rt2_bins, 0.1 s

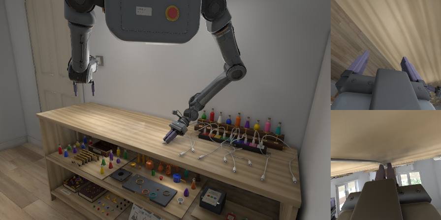R 175 -118 18, -33 75 -57, -91 -41 -1, 10. L 544 347 206, 0 0 -100, 0 -100 0, 94. Base. Camera -800 120 479, 94 -22 -28, -21 -98 3

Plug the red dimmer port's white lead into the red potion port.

0 129 127 134 123 123 130 254 128 128 128 128 128 128 0 128 128 128
